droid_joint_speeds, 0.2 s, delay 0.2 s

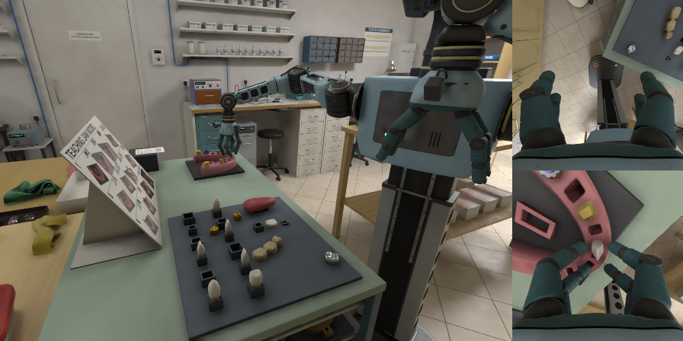R joints 67 122 -88 87 -77 73 -49, 181 -681 61, 0 0 -100, -98 -22 0, 27, tips 18 -21 131, 19 22 131, -19 17 130, -19 -18 130. L joints 98 34 -66 105 -74 115 -13, 398 105 280, 0 0 -100, 0 -100 0, 112, tips 19 66 131, 19 -66 131, -19 -66 131, -19 66 131. Torso joints 709. Base. Camera 868 197 418, -64 -67 -37, -72 69 0

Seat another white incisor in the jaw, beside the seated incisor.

[-0.07, 0.15, 0.31, 0.28, 0.00, 0.22, 0.19, 0.76, 0.000, 0.000, 0.000, 0.000, 0.000, 0.000, 0.000, 0.000, 0.000, 0.000, 0.000, 0.000, 0.00, 0.00, 0.00, 0.00, 0.00, 0.00, 0.00, 0.00, 0.000, 0.000, 0.000, 0.000, 0.000, 0.000, 0.000, 0.000, 0.000, 0.000, 0.000, 0.000, 0.000, 0.000, 0.000, 0.00]
